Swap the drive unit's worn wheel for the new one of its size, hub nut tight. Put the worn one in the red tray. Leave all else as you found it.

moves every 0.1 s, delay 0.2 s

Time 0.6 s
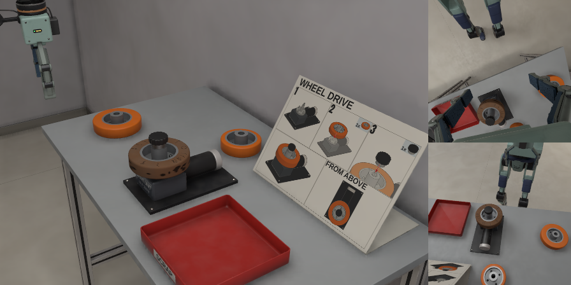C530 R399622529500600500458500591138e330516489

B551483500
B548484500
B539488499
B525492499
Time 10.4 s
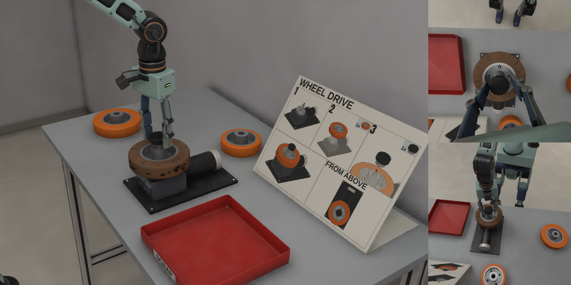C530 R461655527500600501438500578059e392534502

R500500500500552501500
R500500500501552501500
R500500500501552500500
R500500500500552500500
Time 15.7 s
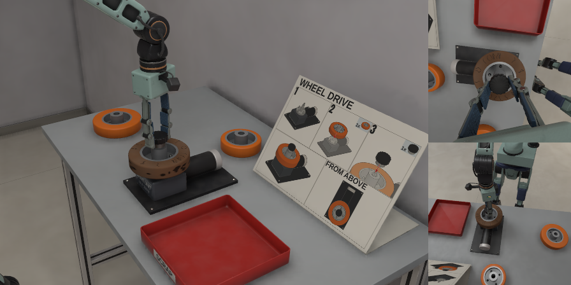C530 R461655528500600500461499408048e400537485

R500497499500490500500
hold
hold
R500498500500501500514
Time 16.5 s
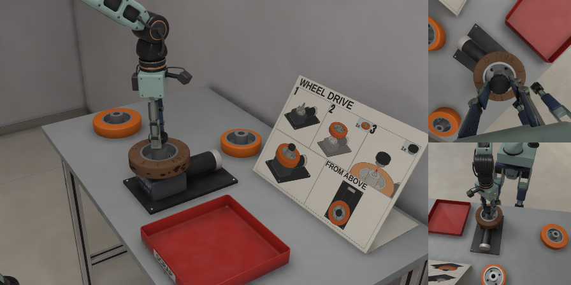C530 R461654527500600500496500400055e401537483

R499500500500553500500
R500500501500552500500
R500500501501552500500
R500500500501553500500
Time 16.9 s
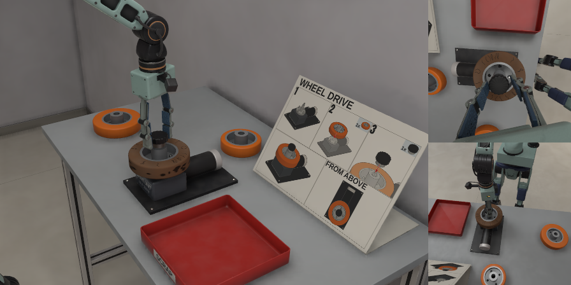C530 R460654527500600500424500435059e397535490

R500500499500552500500
R500500500500552501500
R500500500501552501500
R500500500500551500500
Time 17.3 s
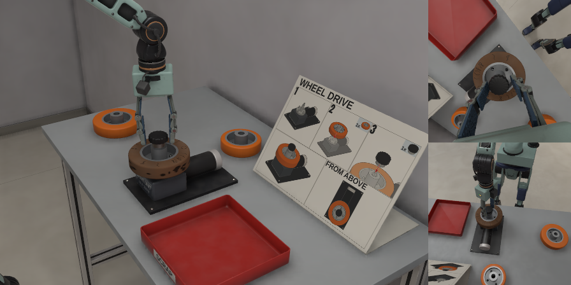C530 R461655527500600500400500500059e395534494

R499500500500552500500
R499500501501552500500
R500500500501553500500
R500500500500552500500
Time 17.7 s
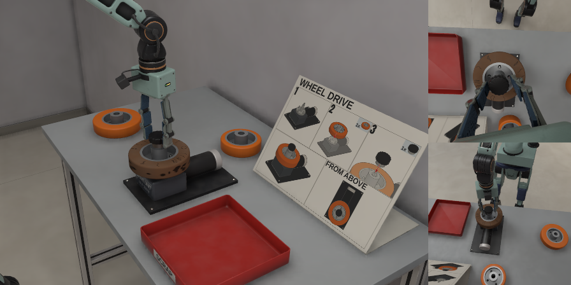C530 R460654527500600500438500579059e392534501

R500500501500551501500
R500500500500552501500
R500500500500552500500
R500500500500552500500
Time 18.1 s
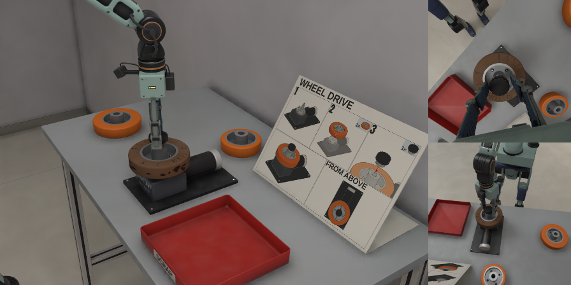C530 R460654528500600500503500600059e391535506

R500500500501553500500
R500500500501552500500e493504517
R499500500500552500500
R500500501500552500500
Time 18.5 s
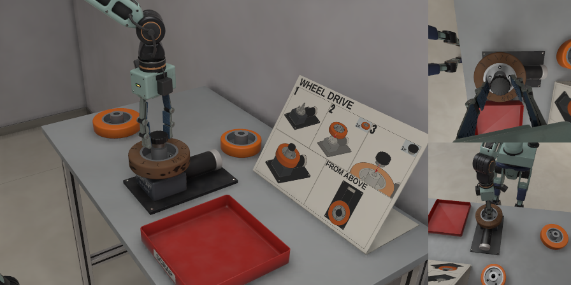C530 R461654527500600500581500558059e387536514

R500500500500552500500
R500501500500551501500
R500501501500553501500
R500500500500552500500
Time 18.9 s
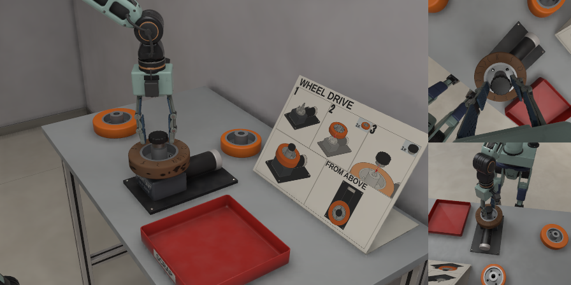C530 R460654527500600500599500483059e385539521

R499500500500548500500
R500500500500531500500
hold
hold
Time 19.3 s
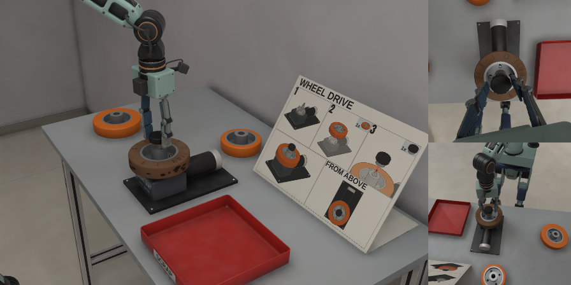C530 R460654527500600500565500424059e383541526

R499500500500500500479
hold
R500500500
hold
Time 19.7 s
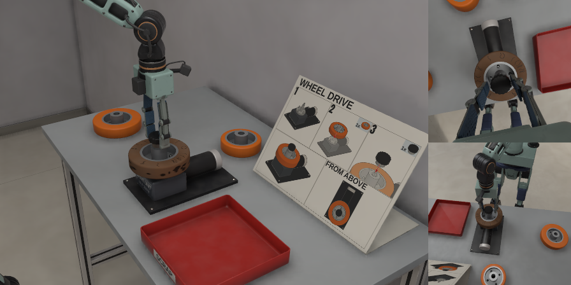C530 R461654527500600500558500419056e383542527

hold
hold
hold
hold
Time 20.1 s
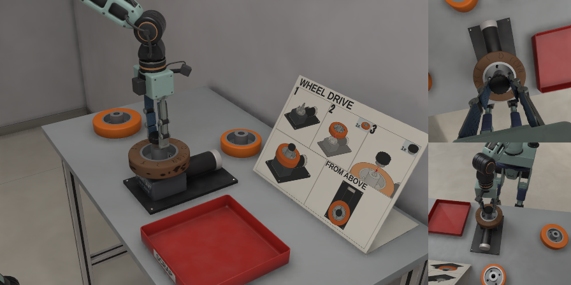C530 R461654527500600499558499418048e383542527

R498500502500477500500
R498500502500454500500
R498500502500446500500
R498500502500447500500
R498500503500447500500
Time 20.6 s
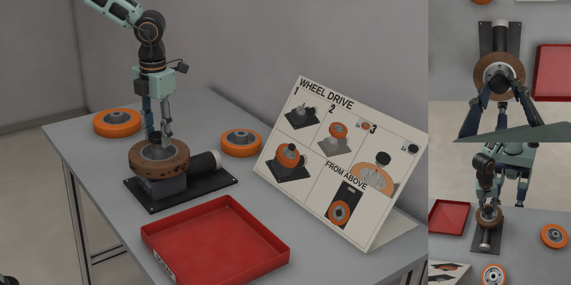C530 R461654527500600500582500442048e384540524

R498499503500447500500
R497499503500446499500
R497499502500446499500
R497499502500446500500
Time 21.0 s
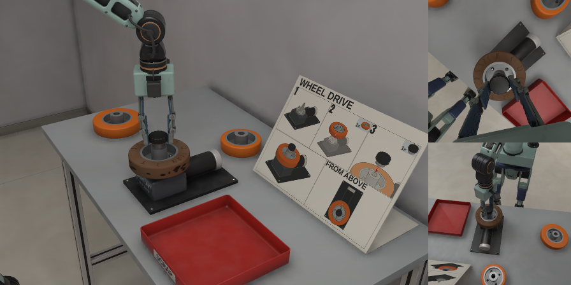C530 R461654527500600500596500528048e387537515

R497499502500447500500
R497499502500446500500
R497499502500446500500
R496499501500446501500
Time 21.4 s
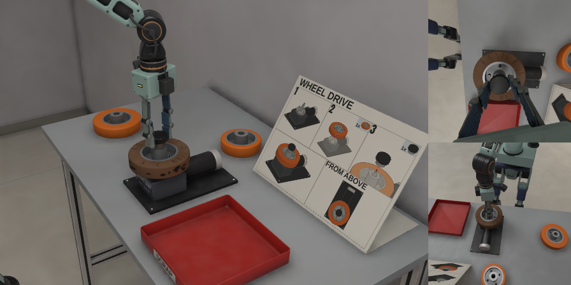C530 R461654527501600499555500584048e389535510

R496499501500446501500
R496498501499447501500
R497498500499447501500
R497498500499447500500
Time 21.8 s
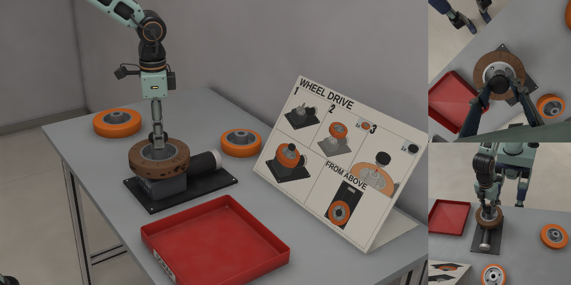C530 R461654527501600501468500595048e392534502

R497498500498446500500
R497498500498446500500
R497498499498446499500
R497498499499447499500
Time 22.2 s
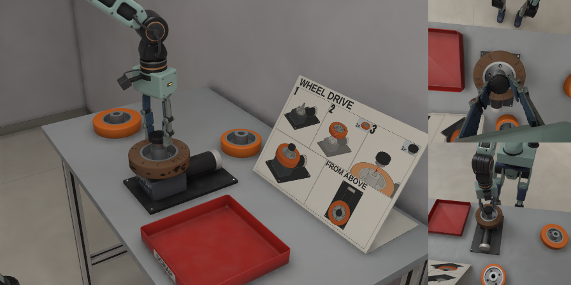C530 R461654528499600501410499543048e395535496

R498498499499447499500
R498498499499446499500
R498498499500446499500
R499498499500447499500
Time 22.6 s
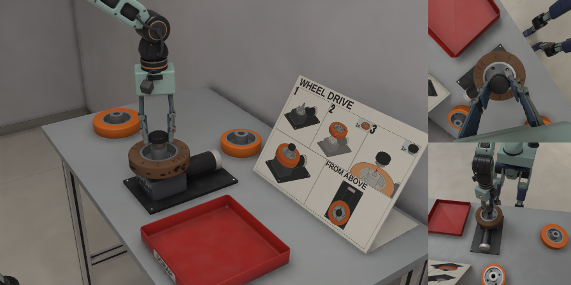C530 R461654528499600500407499464048e397535491

R499498499500447499500
R499498499500446499500
R499498499500450500500
R499498499500470500500
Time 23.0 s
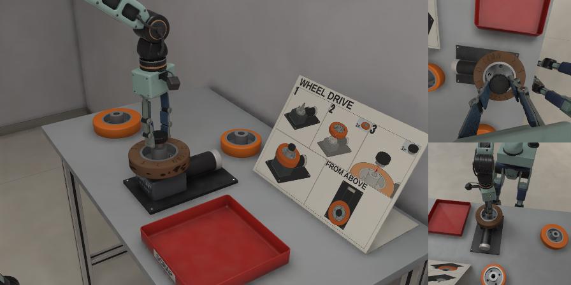C530 R461654528500600499462499408048e400536485

R500498499500490500500
hold
hold
R500499500500500500515
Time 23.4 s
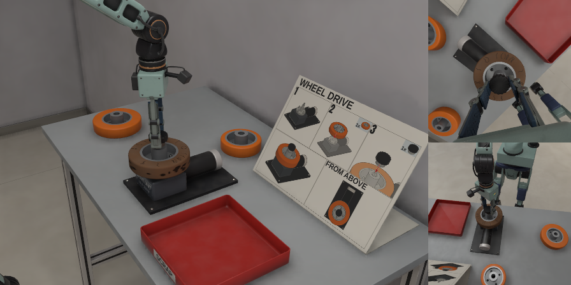C530 R461654528500600500498500400048e401537482

R500500500500504500511
R499500500501523500500
R499500500501542500500
R500500500500550500500
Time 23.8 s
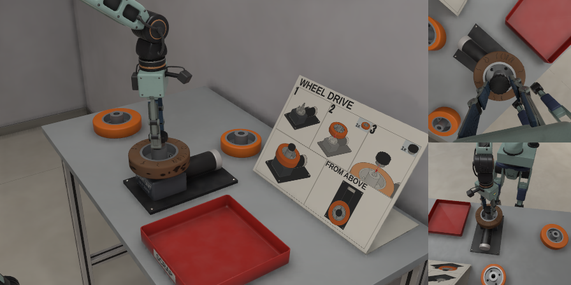C530 R461654527500600500491500400063e400537483

R500500501500552500500
R500500501501553500500
R500500500501553500500
R500500500501553500500
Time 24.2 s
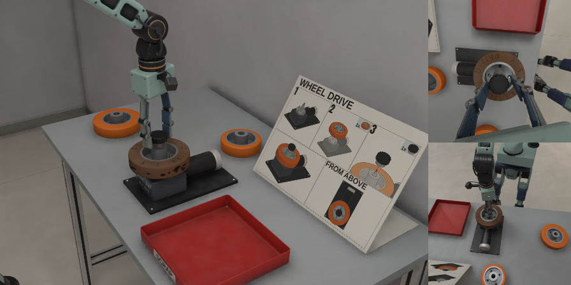C530 R460654528500600500425500434059e397535489

R500500501500552500500
R500500500500552501500
R500500500501553501500e494499517
R500500500501552500500
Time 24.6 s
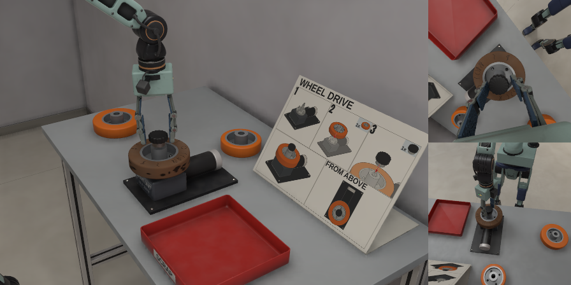C530 R460654528500600500400500509059e395534495

R499500500500552500500
R500500500500553500500
R500500500500552500500
R500500500500551500500
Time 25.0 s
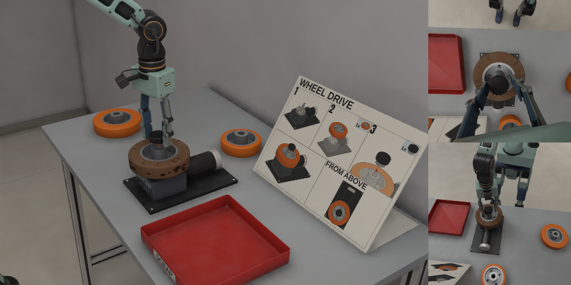C530 R460654527500600500438500579059e392534502

R500500500501552500500
R500500500501552500500
R500500500501552501500
R500500501500552501500
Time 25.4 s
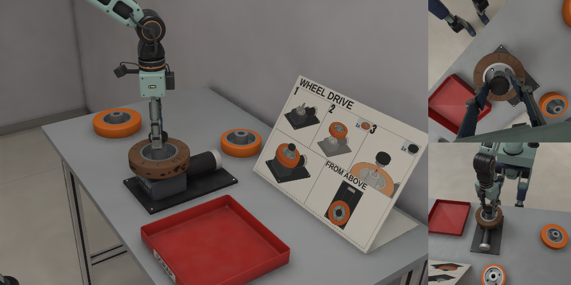C530 R461654527500600500514500599059e389534508

R500500500500553500500
R499500500500552500500
R499500500500552500500
R500501500500553500500
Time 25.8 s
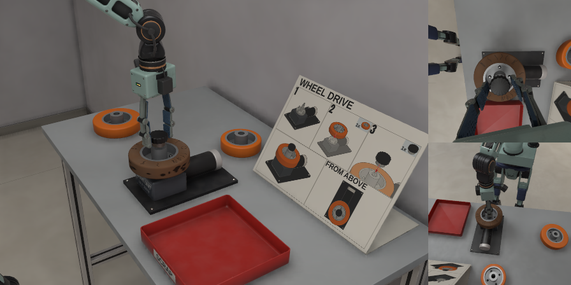C530 R461654527500600500581500559059e387536514

R500501500501552500500
R500500500501551500500
R500500500500552501500
R500500501500552501500
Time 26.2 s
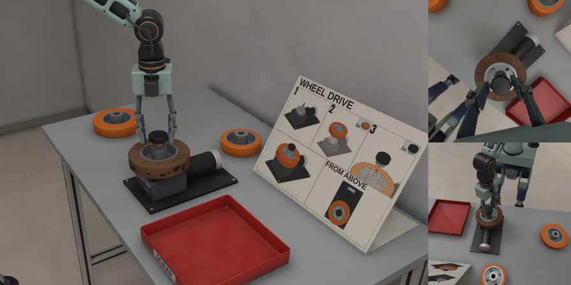C530 R460654527500600500599500483059e385538520

R500500500500549500500
R500500500500530500500
R500500500500511500500
hold
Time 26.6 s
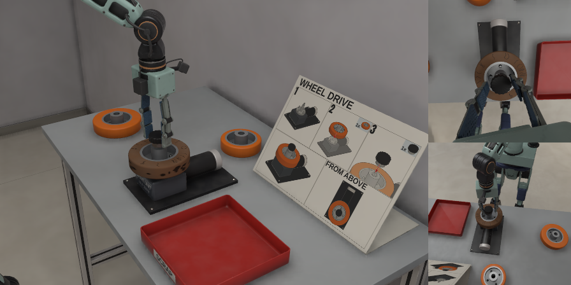C530 R461654527500600500566500425059e384541525

R500500500500499500479
hold
hold
R499500501500500500500
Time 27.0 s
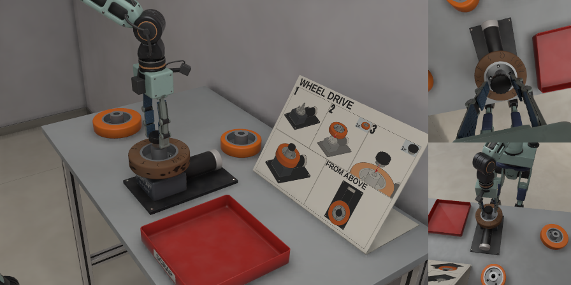C530 R461654528500600500559500419057e383541526

hold
hold
hold
hold
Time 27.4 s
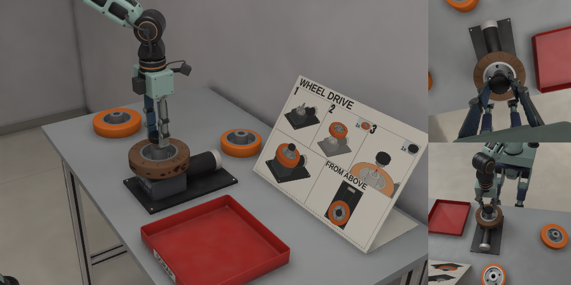C530 R461654527500600500558500419048e383541526

R498500502500477500500
R498500502500455500500
R498500502500447500500
R498500502500447500500
R498500503500446500500
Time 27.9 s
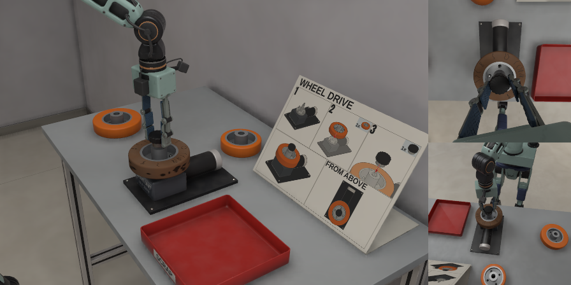C530 R461654527500600500587500450048e385539521

R498500503500446499500
R497499503500446499500
R497499502500446499500
R497499502500446499500
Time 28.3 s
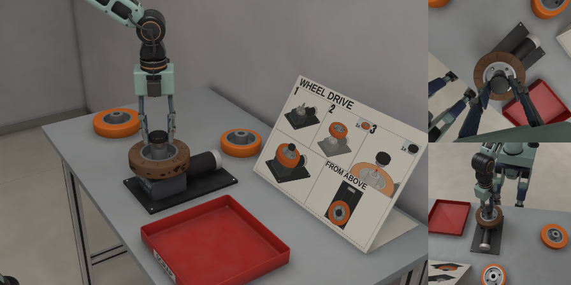C530 R461654527500600500596501528048e388537515

R497499502501447500500
R497499502501446500500
R497499502500446500500
R496499501500447500500
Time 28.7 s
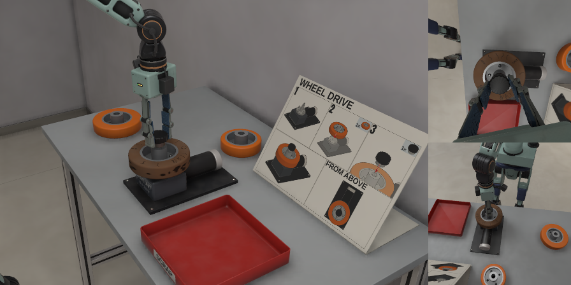C530 R461654527500600499555500584048e389535510

R496499501500446501500
R497499501499446501500
R497499500499446501500
R497499500499447500500
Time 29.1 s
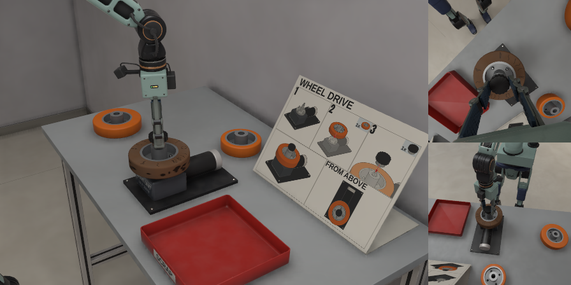C530 R461654527501600500478500597048e391534504

R497498500499446500500
R497498500498446500500e503500491
R497498499498447499500
R497498499499446499500
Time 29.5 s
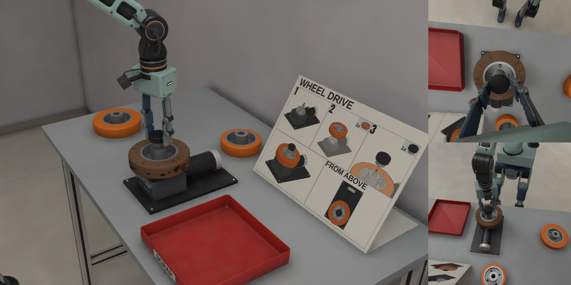C530 R461654528500600501414499551048e394534497

R498498499499446499500
R498498499499447499500
R498498499499447499500
R498498499500446499500
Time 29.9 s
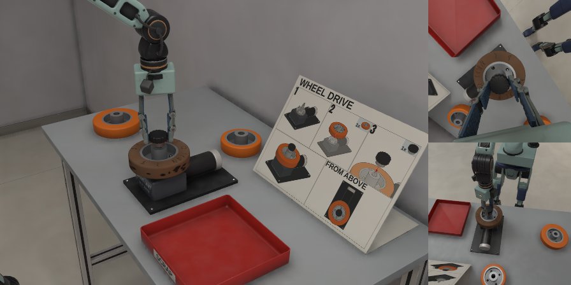C530 R461654528499600500407499464048e397535491

R499498499500447499500
R499498499500447500500
R499498499500449500500
R499498499500469500500
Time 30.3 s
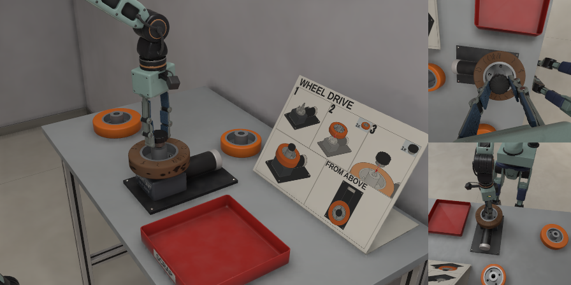C530 R461654528500600499461499408048e399536485

hold
hold
R500498500500500500500
hold
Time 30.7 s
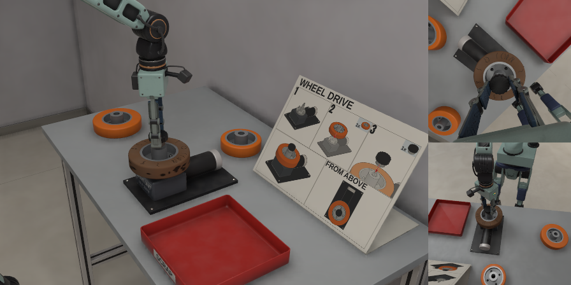C530 R461654528500600500498500400048e400537483

R500498500500500500514
R499499500500500500511
R499500500500504500500
R500501500500523500500
R501501500501543500500
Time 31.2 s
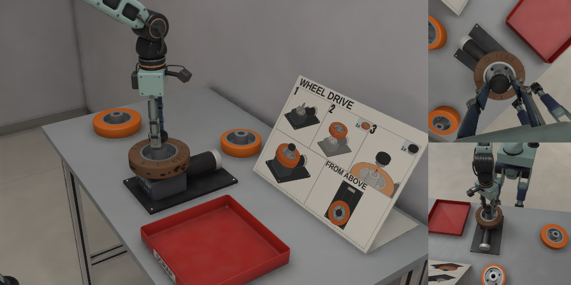C530 R460653527500600500496500400059e400537483

R500500500501551500500
R499500500500552500500
R500500500500552500500
R500500500501552500500
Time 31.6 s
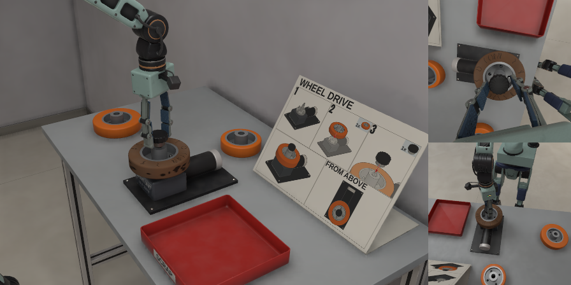C530 R461654527500600500439500421059e398535487

R500500500501552500500
R500500500500553500500
R500500501500552501500
R500500500501552500500
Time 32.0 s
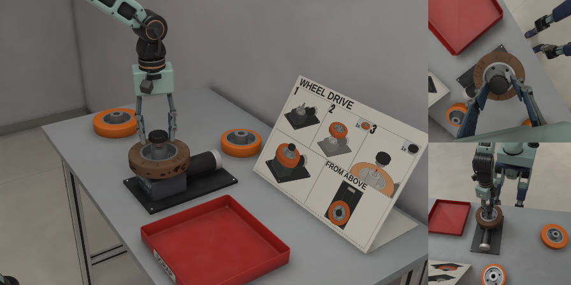C530 R460654527500600500400500499059e395534494

R500500500500552500500
R499499500500553500500
R500500501501553500500
R500500500501552500500
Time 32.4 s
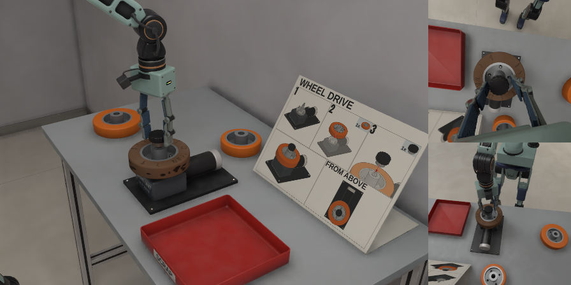C530 R460654527500600500430500572059e393534500

R500500500501552501500
R500500500500552501500
R500500500500552500500e494503518
R500501501500552500500
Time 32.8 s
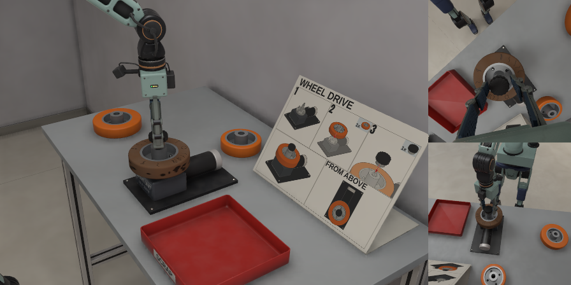C530 R461654527500600500493500600059e391534504

R499500500501552500500
R500500500501552500500
R500500500500552500500
R500500500500552501500
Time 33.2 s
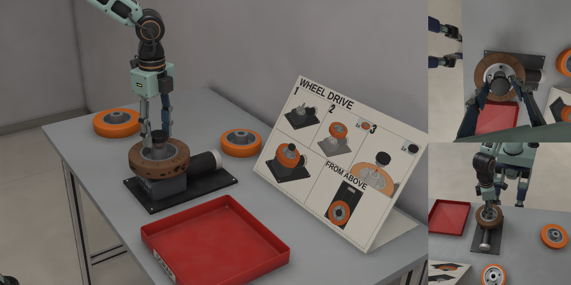C530 R460654527500600500567500574059e388535511

R500500500500553501500
R500500500500552500500
R499501501500552500500
R499501500500552500500
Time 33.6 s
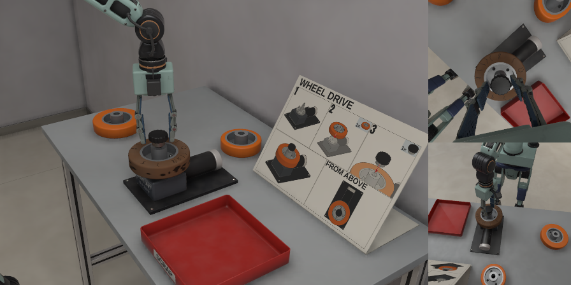C530 R461653527500600500600500492059e385538519

R501500500500552500500
R500500500500549500500
R500500500500530500500
R500500500500510500500
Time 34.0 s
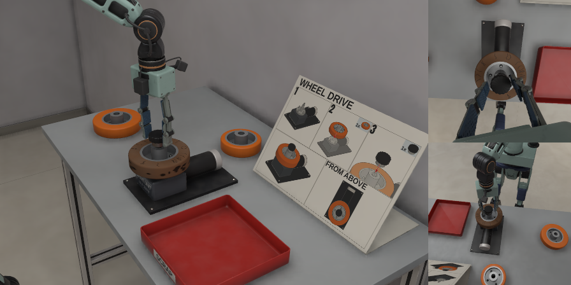C530 R461654527500600500572500431059e384540524

hold
R500500500500500500479
hold
hold
